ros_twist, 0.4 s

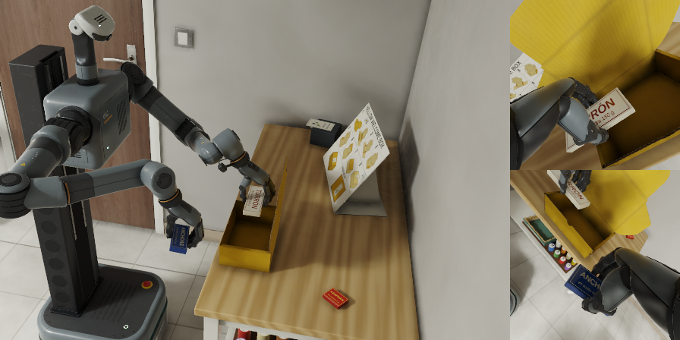R 443 -302 916, -23 -6 -97, 94 24 -23, 43, tips 17 12 124, 26 72 125, 6 72 124, -15 71 121. L 614 -44 897, 0 0 -100, -100 -2 0, 51, tips 17 -11 123, 26 -79 125, 6 -79 124, -15 -80 121. Base. Camera 798 -1410 1870, -12 84 -53, 98 17 6

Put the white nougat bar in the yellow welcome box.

right_twist: {linear: {x: 0.000, y: 0.000, z: 0.000}, angular: {x: 0.00, y: 0.00, z: 0.00}}
right_gripper: {position: 0.028}
right_thumb: {thumb_x: 0.000, thumb_y: 0.000, thumb_z: 0.000}
right_index: {index_x: 0.000, index_y: 0.000, index_z: 0.000}
right_middle: {middle_x: 0.000, middle_y: 0.000, middle_z: 0.000}
right_ring: {ring_x: 0.000, ring_y: 0.000, ring_z: 0.000}
left_twist: {linear: {x: -0.003, y: -0.185, z: -0.060}, angular: {x: 0.00, y: -0.01, z: -0.02}}
left_gripper: {position: 0.036}
left_thumb: {thumb_x: 0.000, thumb_y: 0.000, thumb_z: 0.000}
left_index: {index_x: 0.000, index_y: 0.000, index_z: 0.000}
left_middle: {middle_x: 0.000, middle_y: 0.000, middle_z: 0.000}
left_ring: {ring_x: 0.000, ring_y: 0.000, ring_z: 0.000}
cmd_vel: {linear: {x: 0.000, y: 0.000}, angular: {z: 0.000}}
